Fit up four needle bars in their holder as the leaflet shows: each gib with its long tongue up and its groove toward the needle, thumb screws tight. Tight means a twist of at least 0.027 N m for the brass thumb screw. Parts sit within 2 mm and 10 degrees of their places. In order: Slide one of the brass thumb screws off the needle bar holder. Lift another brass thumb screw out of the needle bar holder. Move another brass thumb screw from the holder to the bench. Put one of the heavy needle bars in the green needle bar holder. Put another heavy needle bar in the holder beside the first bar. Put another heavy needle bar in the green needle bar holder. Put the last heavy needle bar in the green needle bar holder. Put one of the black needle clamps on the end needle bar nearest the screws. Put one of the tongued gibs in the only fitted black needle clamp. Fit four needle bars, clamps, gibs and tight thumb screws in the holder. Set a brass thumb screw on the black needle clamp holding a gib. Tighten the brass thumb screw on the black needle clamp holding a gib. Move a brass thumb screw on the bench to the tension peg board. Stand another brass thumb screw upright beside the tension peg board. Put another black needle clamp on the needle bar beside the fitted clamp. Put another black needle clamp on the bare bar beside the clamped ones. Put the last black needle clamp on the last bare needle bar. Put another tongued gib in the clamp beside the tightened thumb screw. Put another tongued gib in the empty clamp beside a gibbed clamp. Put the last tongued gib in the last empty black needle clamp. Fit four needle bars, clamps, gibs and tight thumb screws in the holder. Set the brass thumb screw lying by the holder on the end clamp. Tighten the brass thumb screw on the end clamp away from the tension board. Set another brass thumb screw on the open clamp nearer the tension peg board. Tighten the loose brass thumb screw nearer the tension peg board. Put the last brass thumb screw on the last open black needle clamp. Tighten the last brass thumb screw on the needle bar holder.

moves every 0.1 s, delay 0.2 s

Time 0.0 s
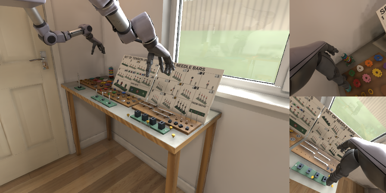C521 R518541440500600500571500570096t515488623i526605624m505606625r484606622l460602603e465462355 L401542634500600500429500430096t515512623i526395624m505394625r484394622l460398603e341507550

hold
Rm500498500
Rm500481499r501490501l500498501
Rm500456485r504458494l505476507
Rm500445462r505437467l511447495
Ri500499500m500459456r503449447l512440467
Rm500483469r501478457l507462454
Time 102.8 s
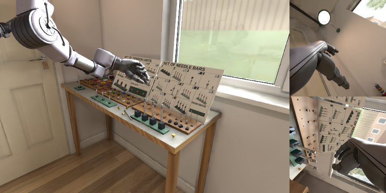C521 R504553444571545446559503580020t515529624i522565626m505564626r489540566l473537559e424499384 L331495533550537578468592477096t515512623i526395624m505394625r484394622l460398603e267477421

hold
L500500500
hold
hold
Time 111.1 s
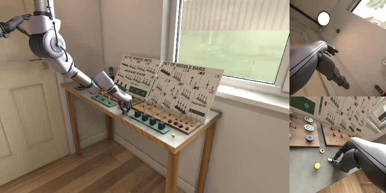C521 R478605470503600501600497507000t515534624i521556625m505544570r489540562l473538555e415511411 L332495532550537578468592477096t515512623i526395624m505394625r484394622l460398603e268477420

hold
Rt500495501
Rt499495501
hold
R499500500
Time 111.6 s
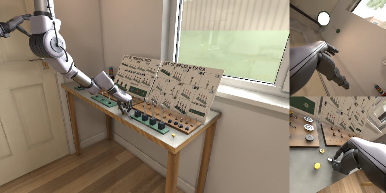C521 R478605470503600501600496507007t515530624i522559625m505544570r489540562l473538555e415511411 L332495532550537578468592477096t515512623i526395624m505394625r484394622l460398603e268477420

R498498501
R498497503500501500500t500498501
R497497506500502500500t500502500i500501500m500500501r500500501l500500501
R496498509500502500500t501504500i500502501m500500503r500500503l500500503
R494499510500502500500i500503501m500500503r500500503
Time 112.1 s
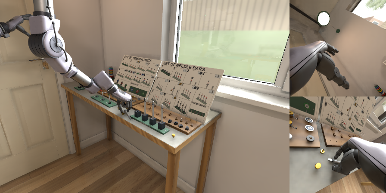C521 R477604470503600501600497507010t514526625i522559625m505544570r489540562l473538555e415511412 L332495532550537578468592477096t515512623i526395624m505394625r484394622l460398603e268477420

R495500508m500500503r500500503l500500503
R497500505500501499500
Ri500501500
hold
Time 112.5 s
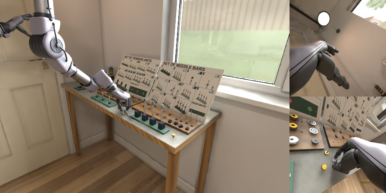C521 R475604474503600501600497504008t515530624i522562626m505544574r489540565l473538559e413511415 L332495532550537578468592477096t515512623i526395624m505394625r484394622l460398603e268477420

hold
R501501500
R502502500
R502503500
hold
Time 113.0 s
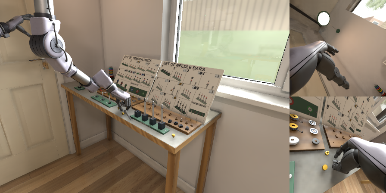C521 R475604474504600501600496504008t515530624i522563626m505544574r489540566l473538559e413511415 L332495532550537578468592477096t515512623i526395624m505394625r484394622l460398603e268477420

R500501500
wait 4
R499501500
hold
hold
hold
Rt500503500i500497500
Rt500504500i499495500
Rt500505500
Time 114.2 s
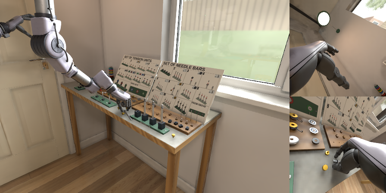C521 R476605474504600501600496504008t515530624i522563626m505544574r489540566l473538559e414512416 L332495532550537578468592477096t515512623i526395624m505394625r484394622l460398603e268477420

Rt500505500i499495500
Rt500505500
Rt501503499i500497499
Rt501508497i499493497m500500498r500500498l500500498
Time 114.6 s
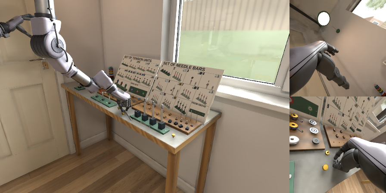C521 R475605474504600501600496504001t515534625i521557626m505544574r489540566l473538559e413511416 L332495532550537578468592477096t515512623i526395624m505394625r484394622l460398603e268477420

Rt501510497i499491497m500500497r500500497
Rm500500497l500500497
Rt501508498m500500497r500500497
Rm500500497r500500497l500500498
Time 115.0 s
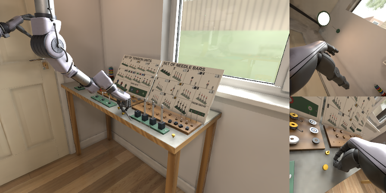C521 R475605474504600501600496504000t514537624i521554625m505544572r489540563l473538558e414512416 L332495532550537578468592477096t515512623i526395624m505394625r484394622l460398603e268477420

Rm500500497l500500498
Rt502507498m500500497r500500497l500500498
R500500500
R500499500m500500497r500501497l500501498
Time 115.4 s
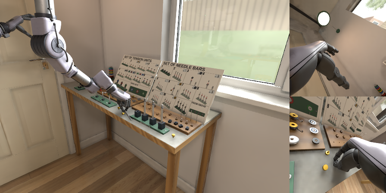C521 R476605474504600501600496504000t514537624i521554625m505544568r489540560l473538555e414512416 L332495532550537578468592477096t515512623i526395624m505394625r484394622l460398603e268477420

R500497500
R500494500
R500492499i499494498m500501498r500502499l500501499
R500492498m500501499r500501500
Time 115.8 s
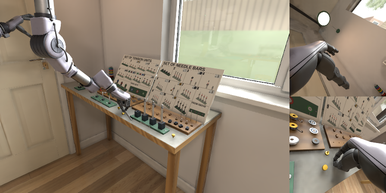C521 R476604474504600501600496504000t515540623i521551624m505544565r488541557l473538553e413511416 L332495532550537578468592477096t515512623i526395624m505394625r484394622l460398603e268477420

R500491499t500496502i501506502m500500506r500499505l500499505
R501490499l500499505
R501492499m500500506r500499506l500499505
R501493499m500500505r500499506l500500503
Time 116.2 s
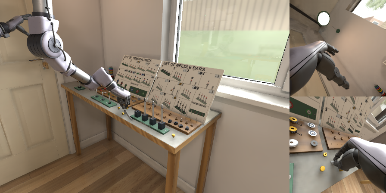C521 R476600474504600501600496504000t515540624i521552625m505544567r488541559l473538555e412511413 L332495532550537578468592477096t515512623i526395624m505394625r484394622l460398603e268477420

R500496499
Rr500500502
Rm500500501
hold
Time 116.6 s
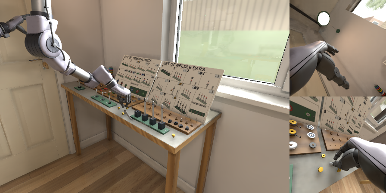C521 R476598473504600501600496504000t515538625i521555626m505544573r489540566l473538559e412511412 L332495532550537578468592477096t515512623i526395624m505394625r484394622l460398603e268477420

hold
hold
hold
Rt500495501i501507502
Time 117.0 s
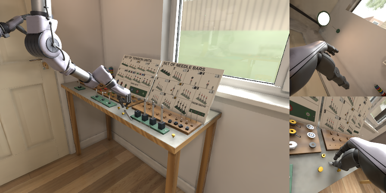C521 R476598473504600501600496504000t515538625i521555626m505544574r489540566l473538559e412511411 L332495532550537578468592477096t515512623i526395624m505394625r484394622l460398603e268477420

Rt499480503i502522504
Rt500464501i504539501
Rt501461498i504538497
Ri502525496
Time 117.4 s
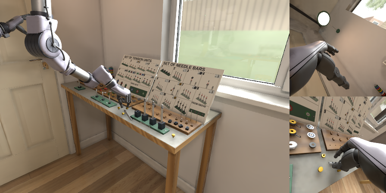C521 R476598473504600501600496504016t515526627i522570629m505544574r489540566l473538559e412511411 L332495532550537578468592477096t515512623i526395624m505394625r484394622l460398603e268477420

Rt500484497i501513497
Rt500491498
Ri500502499
Rt500498499
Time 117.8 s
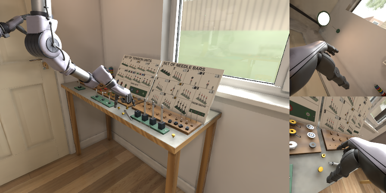C521 R476598473504600501600496504067t515491624i526603625m505544574r489540566l473538559e412511411 L332495532550537578468592477096t515512623i526395624m505394625r484394622l460398603e268477420

R501500499t500503501i500498501
R502501497t500506501i500496500
R503501495500499501500t499509501i499494500
R503502493500498501500t499511501i499491500
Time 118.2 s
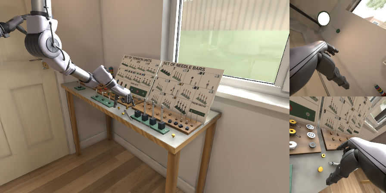C521 R476598473504600501600496504068t515490624i525601626m505544574r489540566l473538559e412511411 L332495532550537578468592477096t515512623i526395624m505394625r484394622l460398603e268477420

R504502493500497500500t500510498i499491497
R504503493t500511493i499490492
R503502495500499500500t500511489i499490489
Rt500510486i499491487
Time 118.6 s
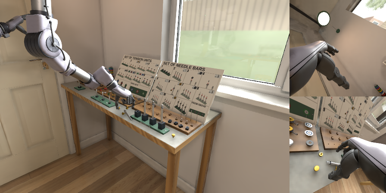C521 R477599470504600501600496507048t515503624i524589624m505544574r489540566l473538559e413510409 L332495532550537578468592477096t515512623i526395624m505394625r484394622l460398603e268477420

R500500499t500510490i499491491
Rt500510495i499491496
Rt500510499i499490499
Rt500510500i499489500
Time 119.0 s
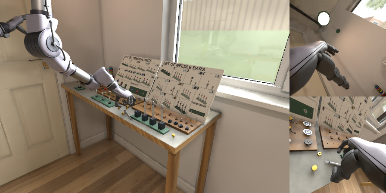C521 R478599469503600501600497507027t515517609i524576610m505544574r489540566l473538559e414510408 L332495532550537578468592477096t515512623i526395624m505394625r484394622l460398603e268477420

Rt500508500i499495500
Rt500503500i500499500
Rt501498499i500497498m500500499r500500499
Rt500494499i500497499m500500501r500500501
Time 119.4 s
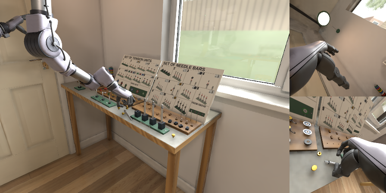C521 R478599469503600501600497507011t515528609i523565610m505544574r489540566l473538559e414510408 L332495532550537578468592477096t515512623i526395624m505394625r484394622l460398603e268477420

Rt500499500i500498500r500500501
Rt500504500m500500501
Rt500504500
Rt500502499i500497499m500500499r500500499
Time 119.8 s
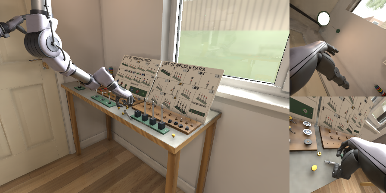C521 R478599469503600501600497507013t515526609i522563609m505544575r489540566l473538559e414510408 L332495532550537578468592477096t515512623i526395624m505394625r484394622l460398603e268477420

Rt500505498i499493497m500500497r500500497l500500498
Rt500501500i500501500m500500499r500500499l500499500
Rm500500501r500500501
Ri500504502
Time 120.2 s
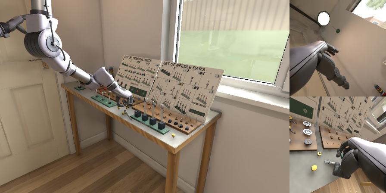C521 R478599469503600501600497507005t516531607i522559608m505544573r489540565l473538558e414510408 L332495532550537578468592477096t515512623i526395624m505394625r484394622l460398603e268477420

Rl500500501
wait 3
R500496498
R500491496
R500484492
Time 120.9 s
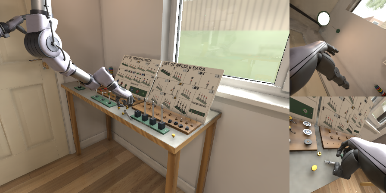C521 R478599469503600501600497507008t516530608i522563610m505544574r489540566l473537560e414510408 L332495532550537578468592477096t515512623i526395624m505394625r484394622l460398603e268477420

R500477490
R500470486
R501467484
R501469485
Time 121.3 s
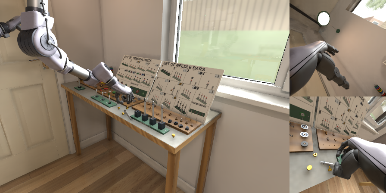C521 R478591466503600501600497507008t516530608i522563610m505544574r489540566l473537560e412509403 L332495532550537578468592477096t515512623i526395624m505394625r484394622l460398603e268477420

R500473487
R500480491
R500488494
R501494498
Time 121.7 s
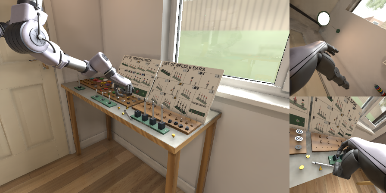C521 R478579460503600502600497507008t516530608i522563610m505544574r489540566l473537560e411505392 L332495532550537578468592477096t515512623i526395624m505394625r484394622l460398603e268477420

R500498499
hold
hold
B500499504
B501497515
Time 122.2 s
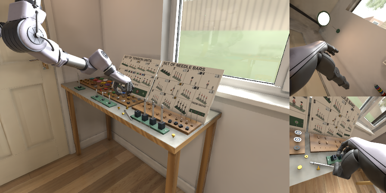C521 R478576459503600501600497507008t516530608i522563610m505544574r489540566l473537560e411504390 L332495532550537578468592477096t515512623i526395624m505394625r484394622l460398603e268477420

B501493531
B502488547
B502485558
B503483567
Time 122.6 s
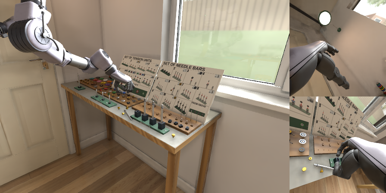C521 R478577465503600502599496513008t516530608i522563610m505544574r489540566l473537560e414504392 L328495530545537581469592475096t515512623i526395624m505394625r484394622l460398603e271477416

B503482572
B503482571
B502484565
B502486557
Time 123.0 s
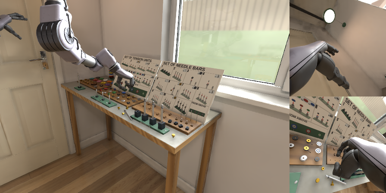C521 R478576486503600502595496532008t516530608i522563610m505544574r489540566l473537560e429504401 L318495520528537588475592470096t515512623i526395624m505394625r484394622l460398603e283477397

B502489546
B501493530
B500497514
hold
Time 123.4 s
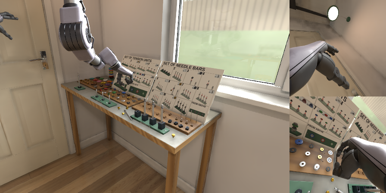C521 R475576503503600502588496547008t516530608i522563610m505544574r489540566l473537560e441504412 L312495511514537592480592466096t515512623i526395624m505394625r484394622l460398603e298477383

hold
hold
hold
R501499497500492504500
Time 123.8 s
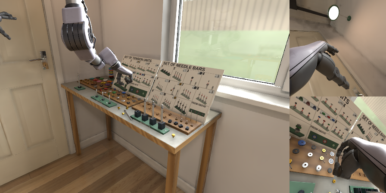C521 R475576504503600503588497548008t516530608i522563610m505544574r489540566l473537560e443504413 L311495510513537592480592466096t515512623i526395624m505394625r484394622l460398603e300477382

R502498493500483507500
R504497490500477509500
R503498490500475510500
R503498490501474510500
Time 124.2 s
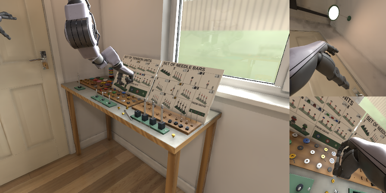C521 R475576502496600502579502561008t516530608i522563610m505544574r489540566l473537560e447501410 L311495510513537592480592466096t515512623i526395624m505394625r484394622l460398603e300477382

R503499488501474510500
R503501487503476511500
R503502487504478511500
R503503486506482511500
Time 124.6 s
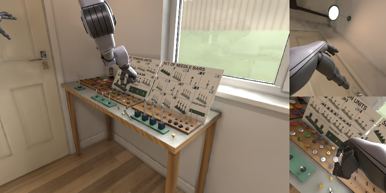C521 R475576497482598499551510586008t516530608i522563610m505544574r489540566l473537560e465491403 L311495510513537592480592466096t515512623i526395624m505394625r484394622l460398603e300477382

R502503486508488511500
R496504486512496512500
R490505486515504513500
R493507484518514511500
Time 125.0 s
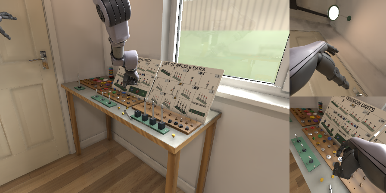C521 R475577492466594504529507596008t516530608i522563610m505544574r489540566l473537560e478482402 L311495510513537592480592466096t515512623i526395624m505394625r484394622l460398603e300477382

R499507482519521507500
R504506485513517503500e484502489
R503504490506511501500e506494498
R504501496502507499500e513492502
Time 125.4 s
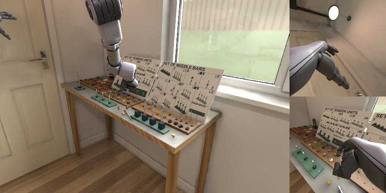C521 R473579486459584535548488587008t516530608i522563610m505544574r489540566l473537560e472481396 L311495510513537592480592466096t515512623i526395624m505394625r484394622l460398603e300477382

R502503494501506499500e504496500
R502503494501505499500
R504503494501505499500
R505503494501506499500
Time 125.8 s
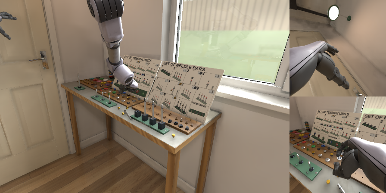C521 R475580484464583542557483581008t516530608i522563610m505544574r489540566l473537560e473479396 L311495510513537592480592466096t515512623i526395624m505394625r484394622l460398603e300477382

R504503494501506499500
R503503494501506499500
R502504492502511499500
R501507488503523498500
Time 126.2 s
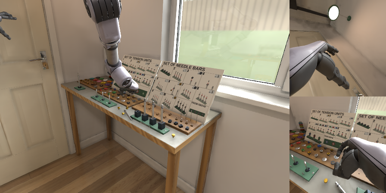C521 R476581482469583546563481576008t516530608i522563610m505544574r489540566l473537560e471480394 L311495510513537592480592466096t515512623i526395624m505394625r484394622l460398603e300477382

R499510485501531497500
R497512485497533497500
R498512487492531497500
R499512488488527498500
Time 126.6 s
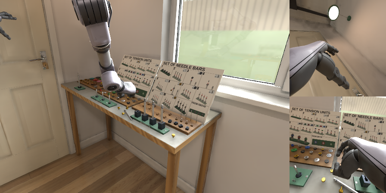C521 R477584477489583555584478550008t516530608i522563610m505544574r489540566l473537560e464482392 L311495510513537592480592466096t515512623i526395624m505394625r484394622l460398603e300477382

R500512490484523499500
R500511494482518501500
R500509497480514503500
R501507501480510504500
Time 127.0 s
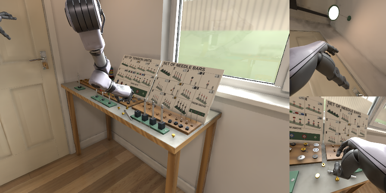C521 R478589471510592539596482519008t516530608i522563610m505544574r489540566l473537560e457487394 L311495510513537592480592466096t515512623i526395624m505394625r484394622l460398603e300477382

R502506504481507505500
R501507504482505506500
R502510503485503505500
R501515503
